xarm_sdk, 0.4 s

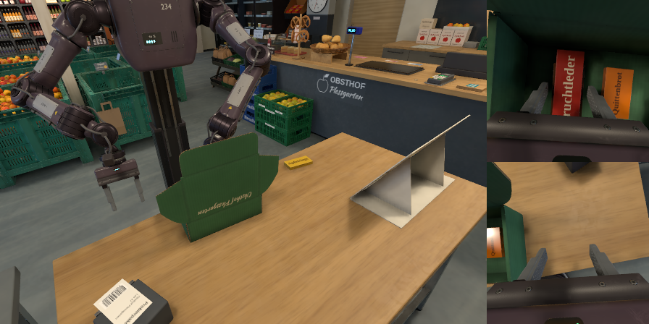R 463 -272 930, 37 -1 -93, -1 -100 0, 69. L 499 43 817, 38 0 -93, -1 -100 0, 64. Base. Camera 1169 -241 1427, -75 39 -53, 49 87 -5
right.set_servo_cartesian([463.4, -272.0, 929.9, 180.0, -21.9, -0.8])
right.set_gripper_position(533)
left.set_servo_cartesian([498.8, 42.7, 817.4, 180.0, -22.1, -0.7])
left.set_gripper_position(494)
base.move(0.0, 0.0, 0.0)

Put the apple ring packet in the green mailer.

right.set_servo_cartesian([463.3, -272.0, 930.0, 179.9, -22.0, -0.7])
left.set_servo_cartesian([487.7, 55.5, 896.1, 180.0, -22.1, 2.5])
left.set_gripper_position(671)
